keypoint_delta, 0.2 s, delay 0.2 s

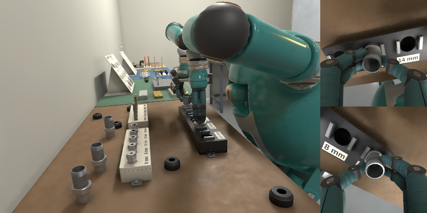R 98 231 921, -2 100 1, -67 -2 74, 22, tips 0 -20 145, 12 20 147, -12 19 147. L 114 232 691, 1 100 -1, 19 1 98, 22, tips 0 19 145, 12 -20 146, -12 -20 146. Base. Camera 1175, -2 27 96, 100 7 0

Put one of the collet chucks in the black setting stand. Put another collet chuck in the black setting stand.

R500504500490499511510499489t500514495i500489496m500489496 L500504500497499485503499515t500487495i500510497m500510497 B500500500
